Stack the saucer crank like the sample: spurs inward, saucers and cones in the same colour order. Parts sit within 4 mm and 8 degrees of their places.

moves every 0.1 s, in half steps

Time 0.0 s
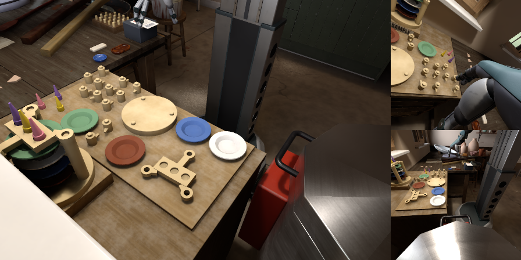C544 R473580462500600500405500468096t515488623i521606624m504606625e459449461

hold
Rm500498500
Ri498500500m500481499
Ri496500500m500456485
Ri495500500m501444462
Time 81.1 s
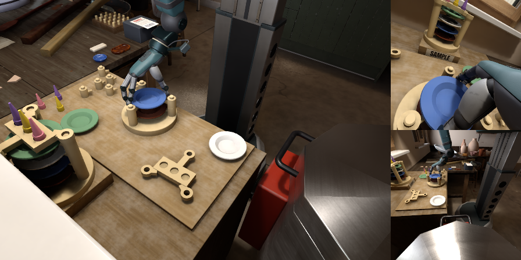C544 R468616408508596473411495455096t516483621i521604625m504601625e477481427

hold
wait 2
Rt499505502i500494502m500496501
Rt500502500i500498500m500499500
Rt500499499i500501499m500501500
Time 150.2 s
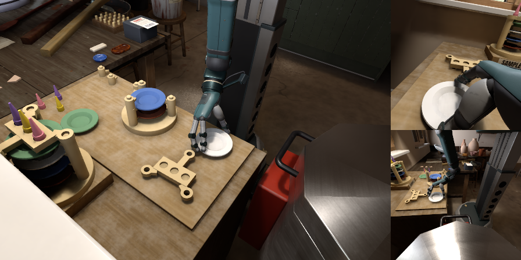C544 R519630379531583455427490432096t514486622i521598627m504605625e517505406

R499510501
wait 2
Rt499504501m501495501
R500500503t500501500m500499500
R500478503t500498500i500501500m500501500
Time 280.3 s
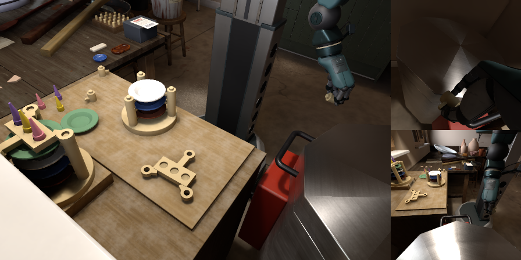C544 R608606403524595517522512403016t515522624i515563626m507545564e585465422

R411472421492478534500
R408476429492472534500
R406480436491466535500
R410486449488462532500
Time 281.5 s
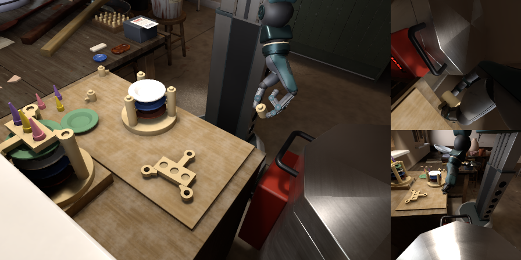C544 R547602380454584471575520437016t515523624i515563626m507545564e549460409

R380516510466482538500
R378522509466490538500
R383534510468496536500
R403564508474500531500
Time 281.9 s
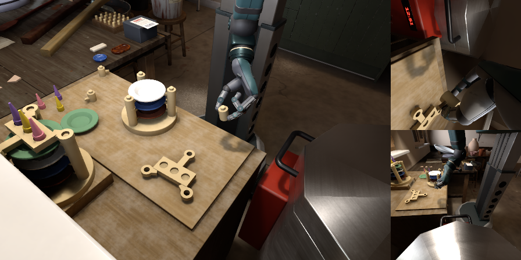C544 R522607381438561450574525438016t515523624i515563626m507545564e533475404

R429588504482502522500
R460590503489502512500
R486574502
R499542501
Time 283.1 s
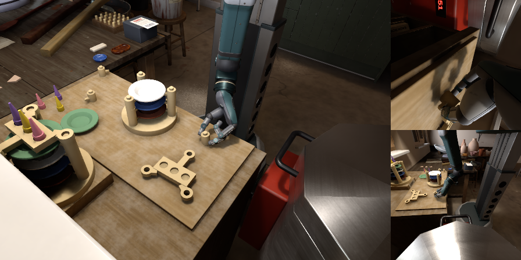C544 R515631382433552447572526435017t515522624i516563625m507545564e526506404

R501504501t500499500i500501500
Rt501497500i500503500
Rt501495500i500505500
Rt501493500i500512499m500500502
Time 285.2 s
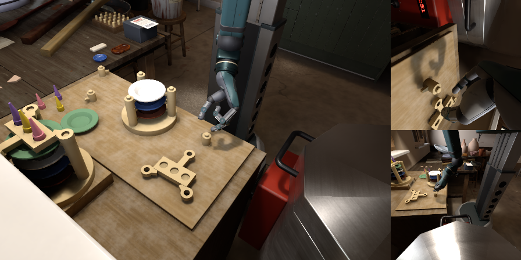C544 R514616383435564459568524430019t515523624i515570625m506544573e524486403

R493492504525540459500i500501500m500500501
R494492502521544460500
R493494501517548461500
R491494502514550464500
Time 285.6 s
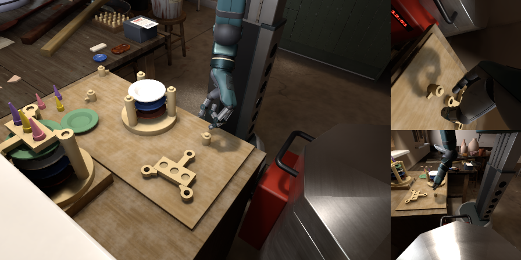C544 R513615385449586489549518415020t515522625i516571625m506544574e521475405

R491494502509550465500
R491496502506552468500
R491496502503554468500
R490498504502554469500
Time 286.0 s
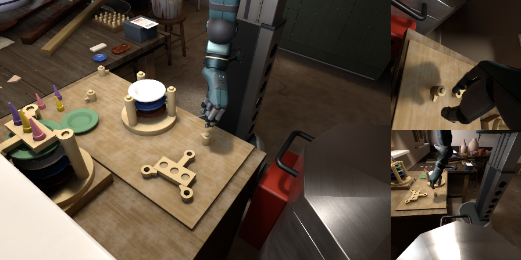C544 R512615386472596509518515403020t515522625i516571625m506544574e518471407

R490498504498556470500
R490498506493556471500
R491498508492556473500
R490498509490554474500
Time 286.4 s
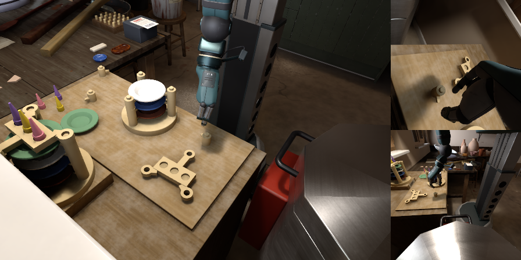C544 R511614387495599513485512402020t515522625i516571625m506544574e514471408

R491500511487554474500
R492500512483554475500
R492500515480554475500
R492500515476552476500
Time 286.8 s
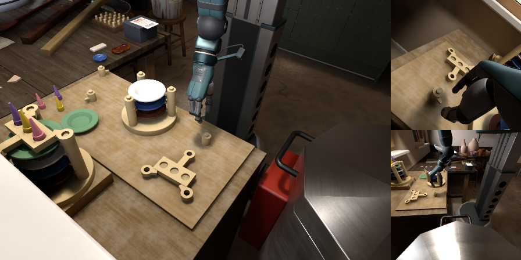C544 R511614389519598497446508417020t515522625i516571625m506544574e510473408

R493500517472550477500
R495502518468548475500
R496504520463544476500
R493504519460540479500
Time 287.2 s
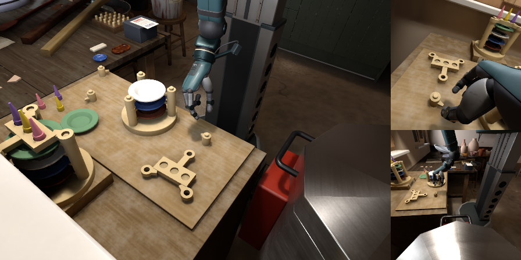C544 R510614392530589466421504439020t515522625i516571625m506544574e507482408

R495506518464532484500
R496510514471522488500
R498508507482510495500
R500504503493504498500
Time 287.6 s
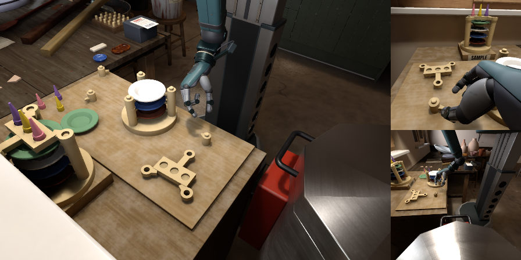C544 R509615394530578445412501452020t515522625i516571625m506544574e505495408

R500500500
hold
R500502497
R504510483500496500500
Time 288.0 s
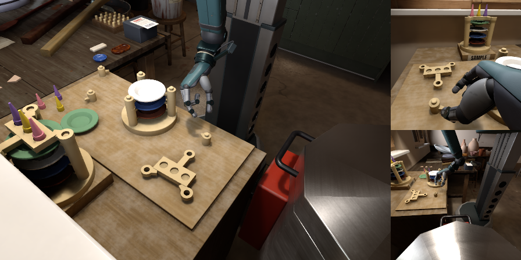C544 R509615393530577443412500453020t515522625i516571625m506544574e505495408

R511522467500494500500
R514538450500490500500
R516550443501490501500
R511548458500492500500
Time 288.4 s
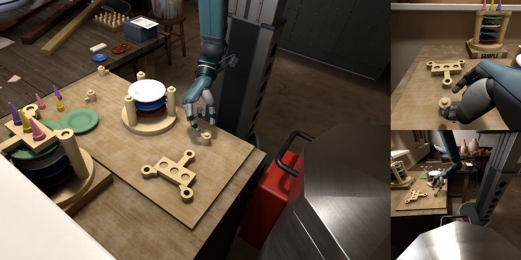C544 R512623384534577445415500448020t515522625i516571625m506544574e510500407

R505536482
R502520496
hold
hold
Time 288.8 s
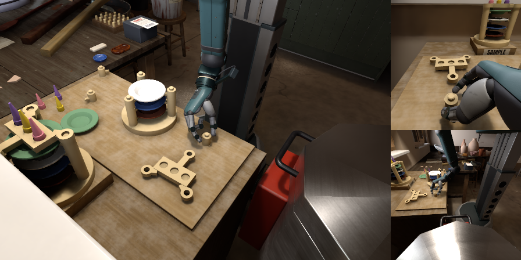C544 R513628381534577446415500447020t515522625i516571625m506544574e511504407

Rt500506500i500496500
hold
Rt500506500
Rt500505500i500496500
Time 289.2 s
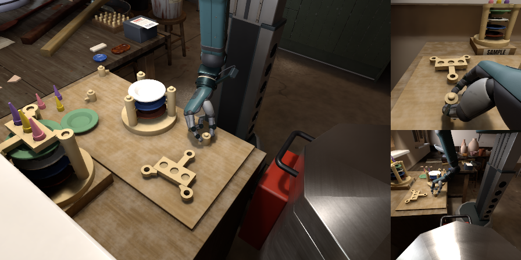C544 R513628382534577446415500447013t515528625i516568625m506544574e511504407

Rt500505500i500496500
Rt500500499i500498500
Rt500503499i500498499m500500499
Rm500500497
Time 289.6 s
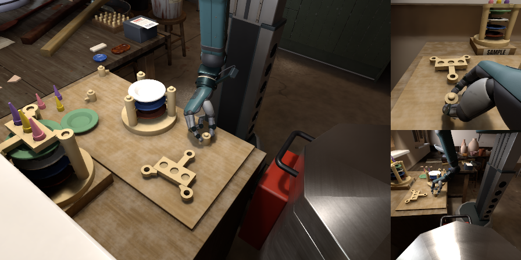C544 R513628382534577446415500447012t515528624i516566625m506544574e511504407

Rt500505499i500497499
Rm500500497
hold
hold
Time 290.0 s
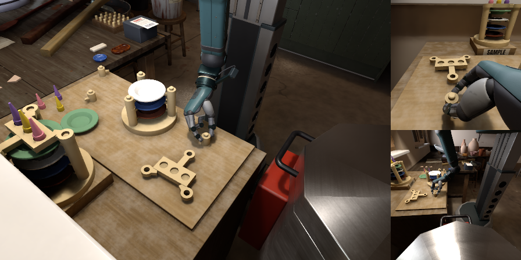C544 R513628382534577446415500447011t515529624i515567625m507544571e511504407

R500500497515488511500
R502498493530474522500
R502496490536462529500
R503496492538454534500
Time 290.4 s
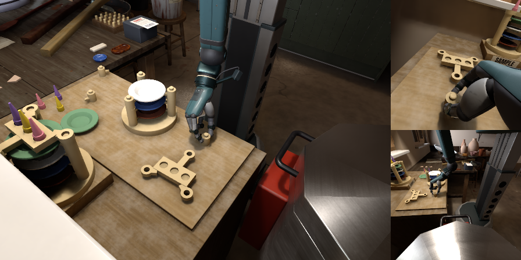C544 R513628381529591469428499430011t515529624i515567625m507544571e512496406

R503496492533448537500
R506498492529444539500
R507498493523442538500
R509500495519440539500
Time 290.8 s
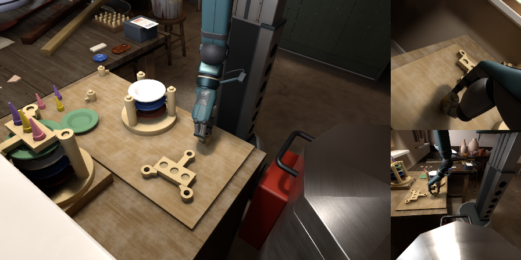C544 R513628381509600496462500407011t515529624i515567625m507544571e514488405

R507500496513440539500
R509500498509440540500
R508500501503440543500
R510502502499440544500
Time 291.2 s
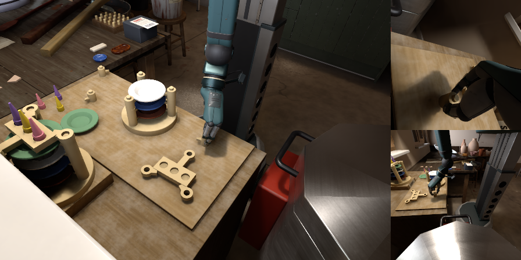C544 R514628381479598498506500400011t515529624i515567625m507544571e518487404

R510504505494442545500
R508504506490446546500
R507504507486454542500
R505504506487468533500
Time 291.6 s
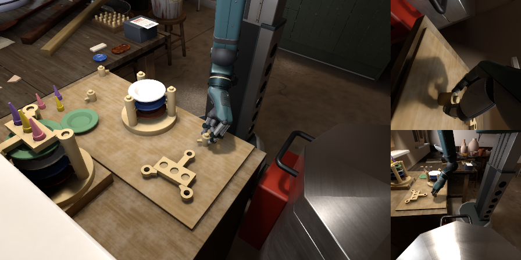C544 R514628381453586479541500409011t515529624i515567625m507544570e521492404

R501500501498496504500
R496492498510522478500
R490468501509526476500
R484440512504516489500
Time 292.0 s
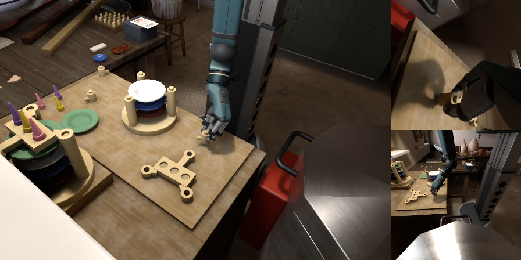C544 R513624382460590486532500405011t515529624i515567625m507544570e520489404

R464418532501514499500
R444408552500518500500
R432406562500522500500
R427406565500524500500
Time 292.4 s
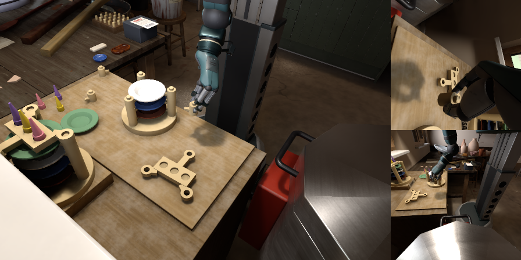C544 R504607391459591491521500402011t515529624i515567625m507544570e512471408

R425408566501526501500
R429416565501526501500
R441458554501522501500
R457500538501516501500
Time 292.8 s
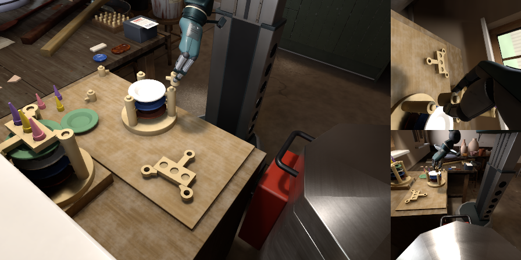C544 R490592405458591499502500400011t515529624i515567625m507544570e501455418

R475514520
hold
R497500503500502500500
R499500501
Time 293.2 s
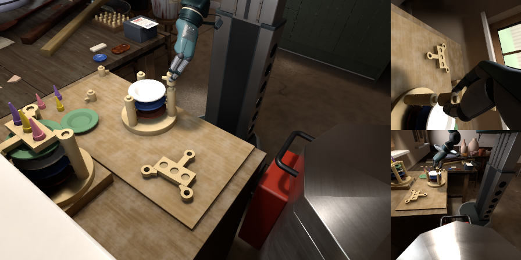C544 R488593406458591500500500400011t515529624i515567625m507544570e498457419

hold
hold
hold
R501512501504500499500
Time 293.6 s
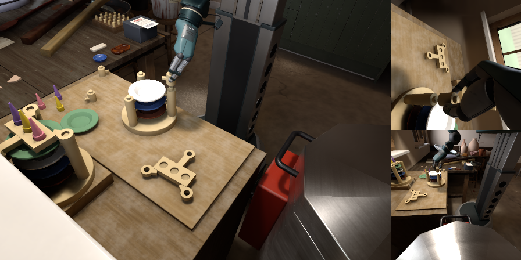C544 R488593406458591501500500400011t515529624i515567625m507544570e498457419

R501524501507500496500
R500526500
R501520501
R501510501
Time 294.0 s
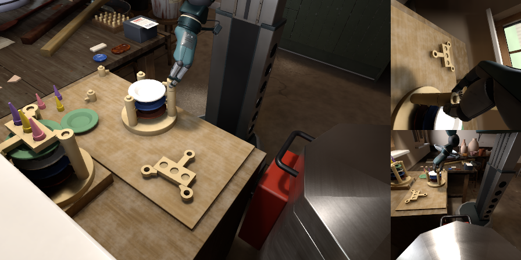C544 R488598406459591503500503400011t515529624i515567625m507544570e497461418

R501504501501500499500
R500500500
hold
Rt500502500
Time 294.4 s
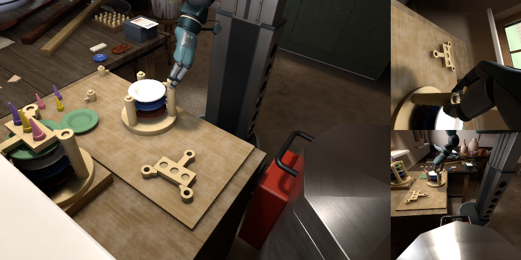C544 R488598406460592504500504400011t515529624i515567625m507544570e497461418

Rt500501500i500499500
Rt500499500i500501500
Rt500497500i500504500
hold
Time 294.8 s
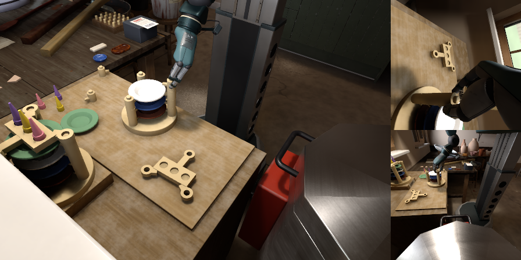C544 R488598406460592504500504400014t515527624i515569625m507544570e497461418

hold
Rt500497500i499500500m500500502
Ri500499500
R500496500t500497500i500501500
R499470501500502500500m500500502
R491444508499506499500i500501500
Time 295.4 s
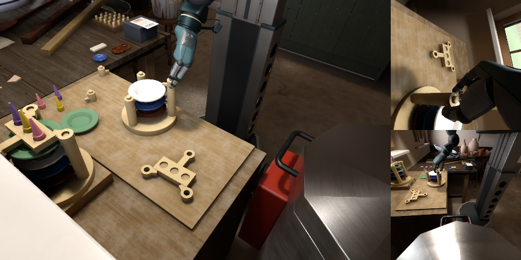C544 R488596407460592504499504400019t515524624i515571625m507544572e497459419

R464436529498522494500
R436446554498540489500
R415482573497552484500
R407520582494558484500
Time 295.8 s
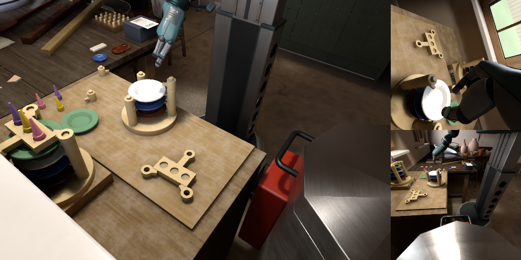C544 R480586414467594510480503402020t515523624i515571625m507544574e490447430

R404540585492562485500
R403544586491562487500
R402544589489562488500
R404544590489562488500
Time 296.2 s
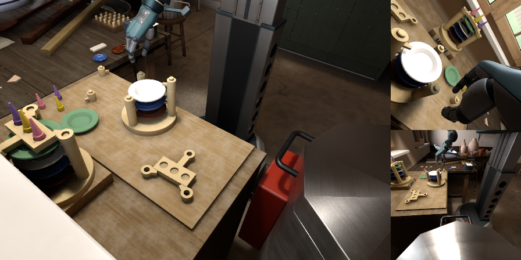C544 R458595434486598515436502424020t515523624i515571625m507544574e472455444

R404544590488562489500
R404544593485560492500
R405544595485558495500
R405546595485558495500m500500501
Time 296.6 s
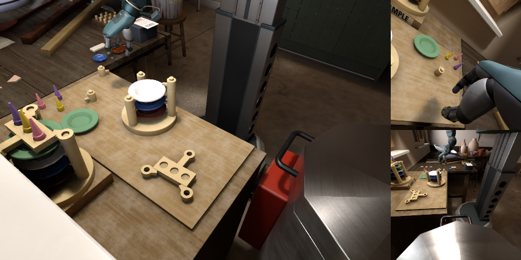C544 R442603449497600509412502453020t515523624i515571625m507544574e460463461

R406546593483556496500
R409544591483552499500
R427540578487542501500
R447534558490530501500
